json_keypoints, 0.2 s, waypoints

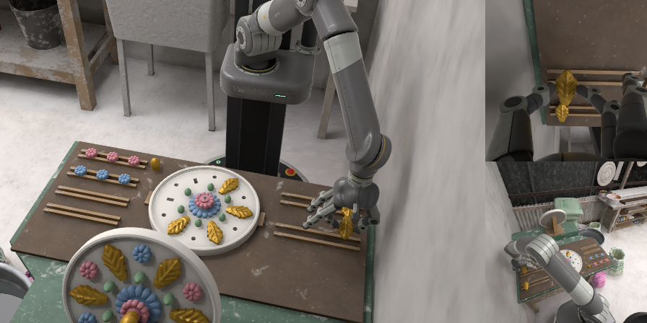R 573 322 869, 1 1 -100, -8 -100 -1, 37, tips 0 -31 176, 30 106 171, 0 29 178, -30 102 173. Camera 1484 138 1959, -70 -8 -70, -16 99 4
{"arm": {"points": [572.6, 321.7, 989.3, 575.6, 350.9, 869.5, 571.1, 294.0, 869.1], "thumb": [0.0, -31.4, 175.9], "index": [30.3, 106.1, 171.2], "middle": [0.0, 29.0, 178.1], "ring": [-30.3, 102.1, 173.0]}}

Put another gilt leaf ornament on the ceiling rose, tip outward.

{"arm": {"points": [562.0, 216.2, 1015.8, 570.5, 236.0, 895.9, 553.7, 196.9, 895.8], "thumb": [0.0, -20.8, 173.1], "index": [30.3, 100.1, 174.3], "middle": [0.0, 13.2, 173.8], "ring": [-30.3, 98.7, 175.0]}}
